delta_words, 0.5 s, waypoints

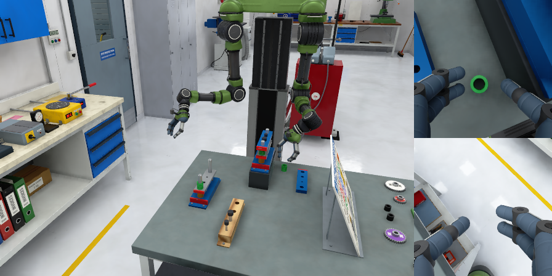R -205 768 1659, -47 82 -34, -60 -1 80, 33, tips 0 -25 145, 12 24 147, -12 25 147. L 402 819 1468, -35 86 -37, -73 0 68, 44, tips 0 31 145, 12 -30 147, -12 -30 146. Base. Camera 1760, -1 43 90, 100 1 0

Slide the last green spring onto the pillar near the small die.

R right 0 open 1t500500500i500500500m500499500 L right 1 down 59 near 2 tipaway 0 close 11t500496500i500505500m500505500 B500500500
